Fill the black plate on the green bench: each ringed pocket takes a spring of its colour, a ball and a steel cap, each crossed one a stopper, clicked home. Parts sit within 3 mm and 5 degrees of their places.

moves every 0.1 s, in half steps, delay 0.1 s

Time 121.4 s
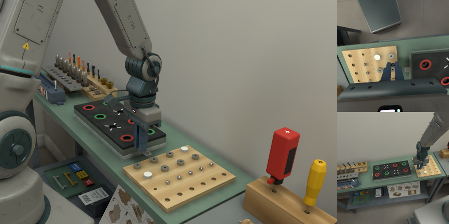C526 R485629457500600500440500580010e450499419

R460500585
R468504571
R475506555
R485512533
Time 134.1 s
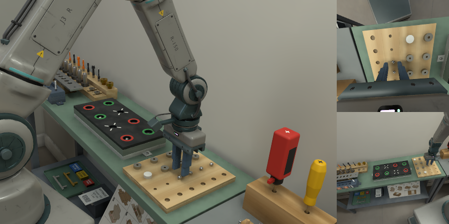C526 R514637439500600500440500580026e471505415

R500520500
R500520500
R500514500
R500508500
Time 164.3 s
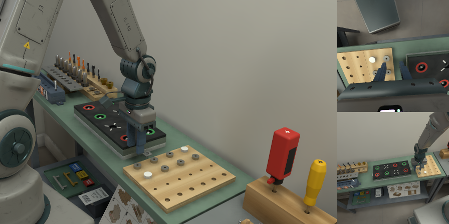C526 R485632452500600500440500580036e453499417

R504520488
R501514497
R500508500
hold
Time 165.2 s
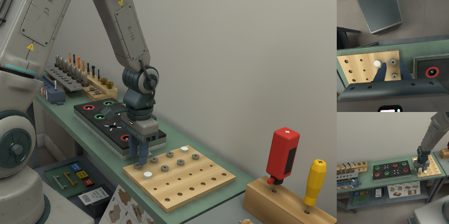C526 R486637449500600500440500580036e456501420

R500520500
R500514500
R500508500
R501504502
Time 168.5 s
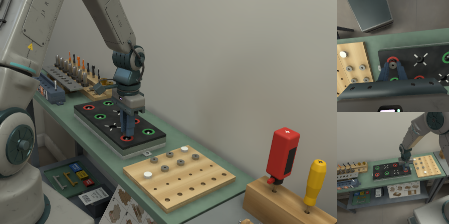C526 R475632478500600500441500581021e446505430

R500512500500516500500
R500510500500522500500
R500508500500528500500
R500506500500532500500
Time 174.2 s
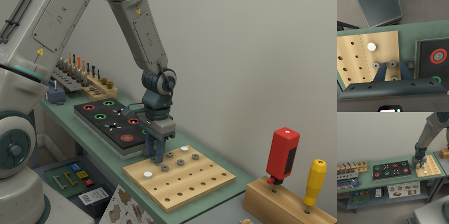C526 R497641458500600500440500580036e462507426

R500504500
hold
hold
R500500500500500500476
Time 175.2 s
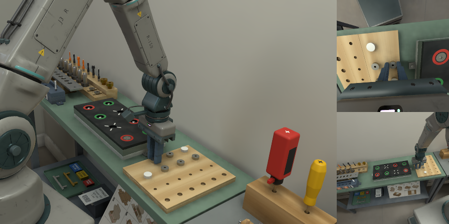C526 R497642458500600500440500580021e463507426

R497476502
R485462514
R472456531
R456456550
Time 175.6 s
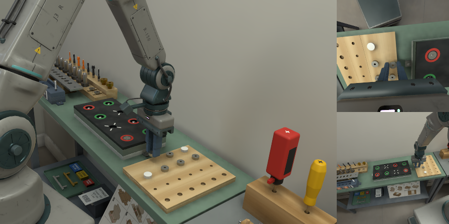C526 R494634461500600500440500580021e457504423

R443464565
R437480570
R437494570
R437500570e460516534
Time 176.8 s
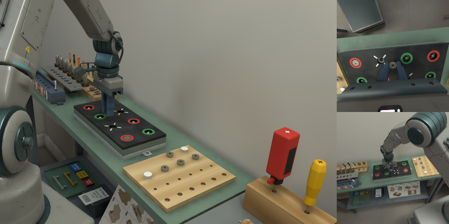C526 R454629507500600500440500580021e434513442

R470508535
R484508519
R493508509
R498508501
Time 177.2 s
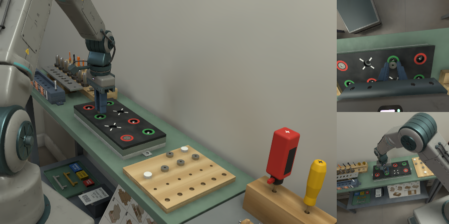C526 R449631512500600500440500580021e432517445

hold
hold
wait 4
R500506500500504500500
R500510500500510500500
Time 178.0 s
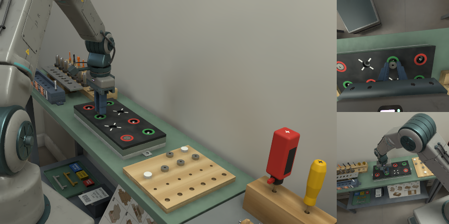C526 R449632512500600500441500581021e432517445

R500512500500516500500
R500510500500522500500
R499508498500528500500
R500506500500532500500
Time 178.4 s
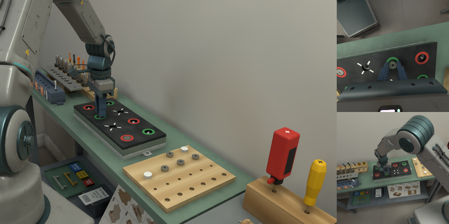C526 R449635512500600500452500588021e430518447

R502506499500534500500
R500504500500532500500
R500502500500520500500
hold
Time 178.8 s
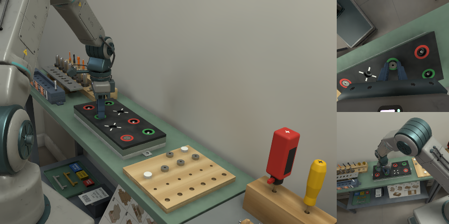C526 R449636512500600500474500597021e428519447

hold
R502500499500500500510
R500500500500500500508
hold
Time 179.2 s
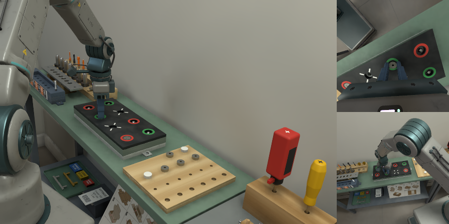C526 R450636512500600500476500597031e428519447

hold
hold
hold
R501496497
R501492497500500500471
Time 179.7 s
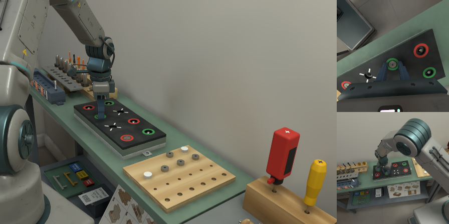C526 R449636512500600500476500597029e428519447

R500492500
hold
hold
hold
R499504498
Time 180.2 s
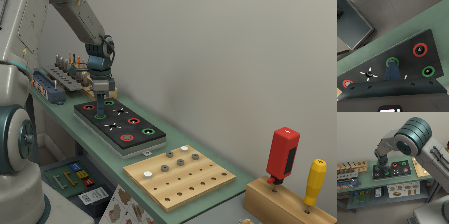C526 R449635512500600500476500597000e428519447

R500510500
R500516500
R500518500
R502522499
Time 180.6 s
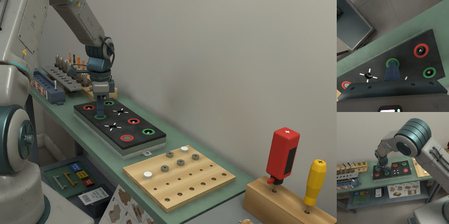C526 R449636512500600500476499597000e428519448

R500526500
R500526500
hold
hold
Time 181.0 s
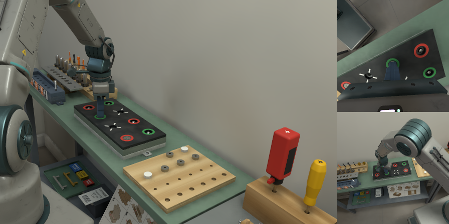C526 R449636512500600501476499597000e428520448

R500516500
R501506497
R504490495
R511474487500498500500
R529468466500494500500
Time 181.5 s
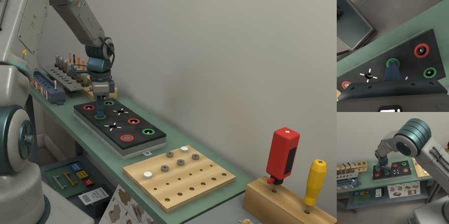C526 R450635511500600500475500597000e429518446

R547476446500490500536
R561490431500488500500
R567496425500486500500
R569500421500486500500
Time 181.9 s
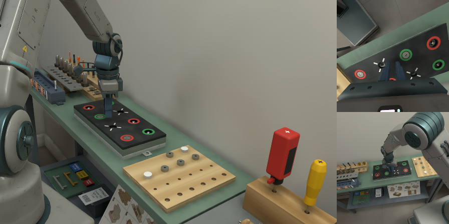C526 R461631499500600500468500595036e436510438

R569500421500486500500
R570500418500486500500
R571500420500486500500
R569500421498486501500
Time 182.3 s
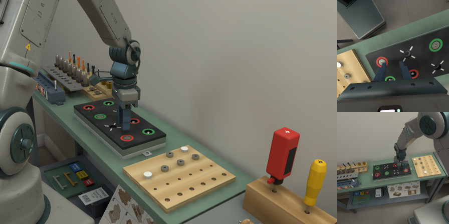C526 R476630481500600501458499591036e445505430

R569500421497486499500
R569500421499486498500
R569502421500486500500
R567504425500488500500
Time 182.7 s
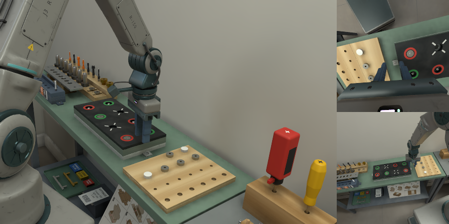C526 R491630464500600500448500586036e455502422

R561506431500488500500
R548512443500490500500
R535518460500494500500
R520520479
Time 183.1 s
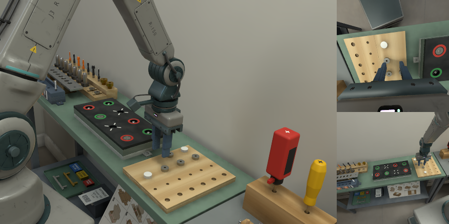C526 R503632450499600500442499581036e463502417

R506520491499498498500
R502514499
R500508500
R500504500
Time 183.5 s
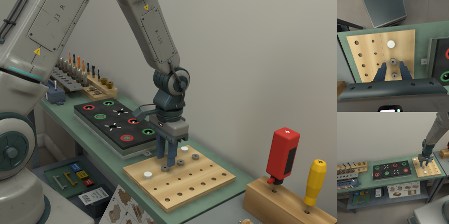C526 R505636448500600500440500580036e464504418

hold
hold
hold
R500508500
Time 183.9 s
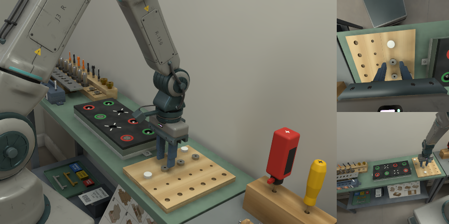C526 R504636448500600500440500580036e465504418

R500516500
R500520500
R500520500
R500516500
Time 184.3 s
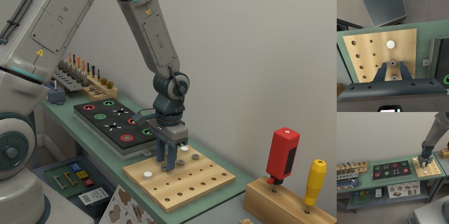C526 R504640448500600500441500580036e467506420

R500510500
hold
hold
R500500500500500500476
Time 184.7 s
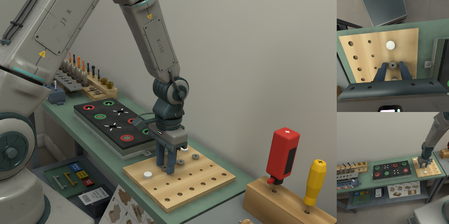C526 R504642448500600500441500580036e467507421

hold
hold
hold
hold
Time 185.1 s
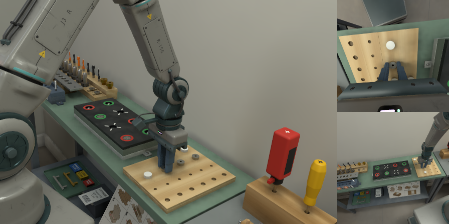C526 R504642448500600500441500580021e467507421

hold
R500488500
R497476502
R484464516
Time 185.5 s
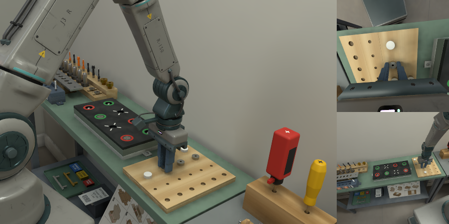C526 R504640448500600500441500580021e466505420

R470456535
R451456558
R438464575
R431478584
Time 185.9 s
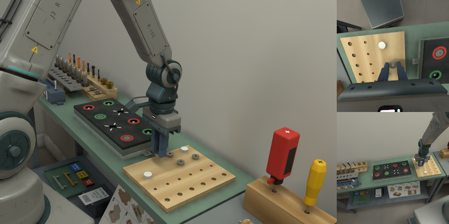C526 R496631458500600500441500580021e456502421

R428492583
R430500582e458514539
R430500582e459516541
R428500583e461518540
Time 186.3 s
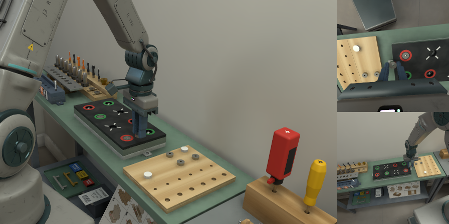C526 R481629476500600500441501580021e446504429

R430500582
R431500583
R431500583
R428498583
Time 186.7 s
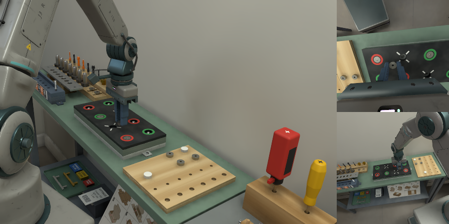C526 R466629494500600500441500580021e438509437

R428498583
R430500582
R430500582
R434500580
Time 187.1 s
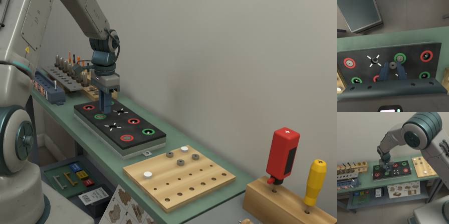C526 R450629512500600500441500580021e431517446

R439502574
R451506558
R465508540
R481510523
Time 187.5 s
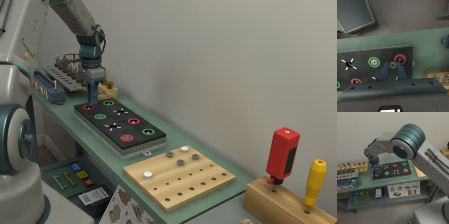C526 R438630527500600500441500580021e426526452

R493510509
R498506501
R500502500
hold
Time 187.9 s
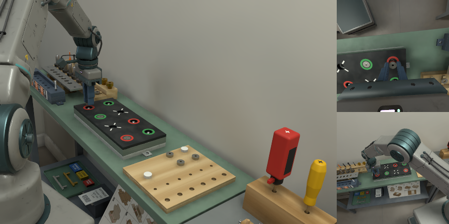C526 R436632529500600500441500581021e425527453

hold
hold
hold
hold
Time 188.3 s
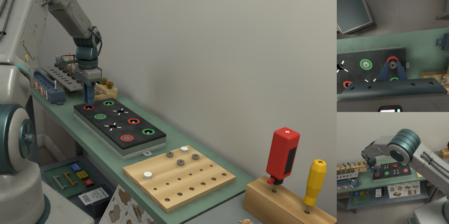C526 R436632529500600500441500580021e425527453

R502506499500504500500
R502510499500510500500
R500512500500516500500
R500510500500522500500
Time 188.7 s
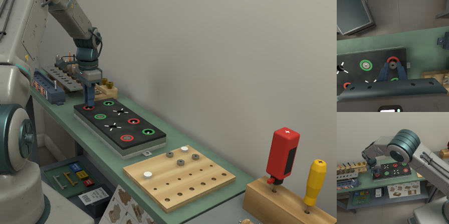C526 R437634529500600500445500583021e425528454

R500508500500528500500
R500508500500532500500
R500506500500534500500
R500504500500532500500
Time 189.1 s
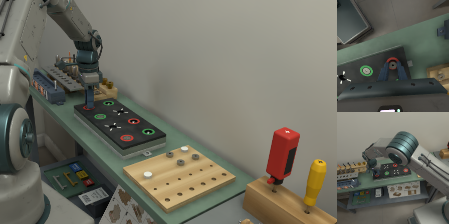C526 R436635529500600500464500593021e423529455

R500502500500520500500
hold
hold
hold
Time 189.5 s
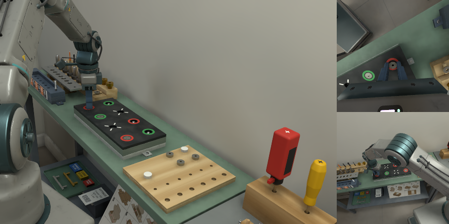C526 R436636529500600500476500597021e422530455

R500500500500500500510
R500500500500500500508
hold
hold
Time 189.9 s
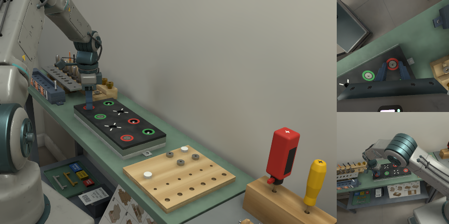C526 R436636529500600500476500597029e422530455

hold
hold
R501494497
R501490497500500500471
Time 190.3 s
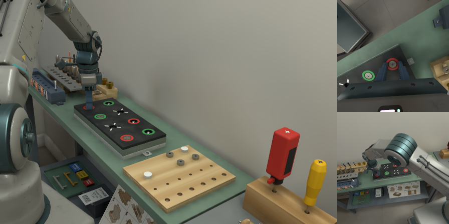C526 R436636529500600500476500597029e422529455

hold
hold
hold
hold
